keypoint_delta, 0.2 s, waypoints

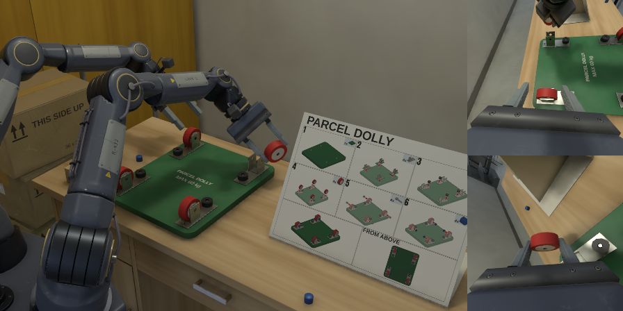R 92 696 1237, 66 70 -28, -75 61 -26, 54. L -135 685 1403, 65 68 -34, -59 17 -79, 66. Base. Camera 1550, -1 50 87, 100 2 0

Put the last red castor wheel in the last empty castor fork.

R478491515489517510509483479 L500500500 B500500500
